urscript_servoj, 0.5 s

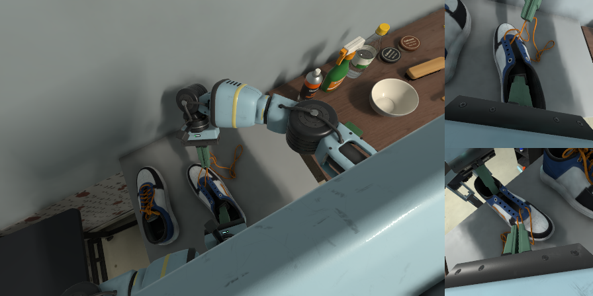R joints 103 9 -87 44 -58 100 -103, 525 -42 107, -58 36 -73, 61 79 -10, 3. L joints 97 19 -105 135 -157 93 100, 374 2 82, 64 -24 -73, -34 -94 2, 0. Torso joints 440. Base. Camera 307 -37 744, 33 -11 -94, -59 -80 -11
servoj([1.7903, 0.1487, -1.5268, 0.7701, -1.0055, 1.7471, -1.7957]) # right
rq_move(248) # right
servoj([1.7016, 0.3345, -1.8315, 2.3624, -2.7454, 1.6251, 1.7369]) # left
rq_move(255) # left
set_torso([0.440])
set_base([0.000, 0.000, 0.0000])

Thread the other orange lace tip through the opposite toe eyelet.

servoj([1.7847, 0.1546, -1.5267, 0.7928, -1.0066, 1.7342, -1.7838]) # right
rq_move(241) # right
set_base([0.000, 0.000, 0.0001])
